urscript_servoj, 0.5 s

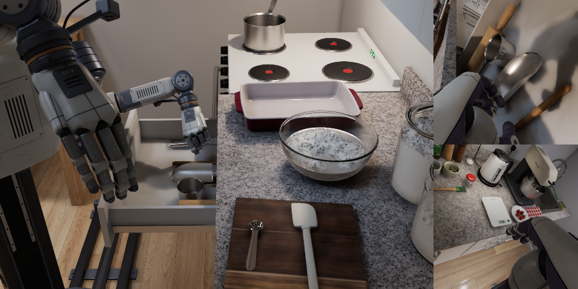R joints 122 12 -87 66 -95 90 -126, 625 -11 549, 0 0 -100, 100 0 0, 96, tips 15 -12 123, 21 106 124, 4 106 125, -13 107 122, -28 104 102. L joints -42 11 77 106 85 -93 -104, 98 560 57, 21 23 -95, -75 67 0, 12, tips 17 -28 107, 17 -66 108, 6 -43 74, -10 -40 66, -21 -39 59. Torso joints 712. Base. Camera 1110 -230 908, -64 55 -54, 66 75 -2
servoj([2.1336, 0.2014, -1.5247, 1.1447, -1.6571, 1.5634, -2.1998]) # right
rq_move(0) # right
set_thumb([0.015, -0.012, 0.123]) # right
set_index([0.021, 0.106, 0.124]) # right
set_middle([0.004, 0.106, 0.125]) # right
set_ring([-0.013, 0.107, 0.122]) # right
set_little([-0.028, 0.104, 0.102]) # right
servoj([-0.7382, 0.1951, 1.3511, 1.8565, 1.4823, -1.6235, -1.8215]) # left
rq_move(223) # left
set_thumb([0.017, -0.028, 0.107]) # left
set_index([0.017, -0.066, 0.108]) # left
set_middle([0.006, -0.043, 0.074]) # left
set_ring([-0.010, -0.040, 0.066]) # left
set_little([-0.021, -0.039, 0.059]) # left
set_torso([0.712])
set_base([0.000, 0.000, 0.0000])

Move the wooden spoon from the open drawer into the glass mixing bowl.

servoj([2.1331, 0.1992, -1.5251, 1.1415, -1.6572, 1.5632, -2.2009]) # right
servoj([-0.6993, 0.1984, 1.3306, 1.8070, 1.4628, -1.5765, -1.8995]) # left
rq_move(222) # left
set_thumb([0.017, -0.027, 0.107]) # left
set_little([-0.021, -0.039, 0.060]) # left
